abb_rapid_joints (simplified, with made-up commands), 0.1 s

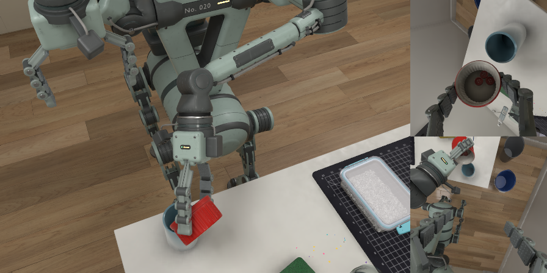R joints -17 139 39 77 134 -109 19, 476 -348 360, 0 0 -100, 0 -100 0, 116. L joints 110 -8 -97 72 -109 64 -45, 658 -243 166, 67 -26 -69, -47 58 -67, 87. Torso joints 219. Camera 935 -340 782, -57 23 -79, 38 93 0
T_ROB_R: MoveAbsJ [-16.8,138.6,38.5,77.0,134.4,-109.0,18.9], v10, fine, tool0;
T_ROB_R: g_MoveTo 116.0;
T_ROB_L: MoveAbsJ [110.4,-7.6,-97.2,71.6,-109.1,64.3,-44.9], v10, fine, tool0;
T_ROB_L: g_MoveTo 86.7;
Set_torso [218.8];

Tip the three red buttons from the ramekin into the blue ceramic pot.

T_ROB_L: MoveAbsJ [112.2,-9.1,-101.6,76.3,-117.1,64.8,-38.1], v200, fine, tool0;
T_ROB_L: g_MoveTo 74.0;
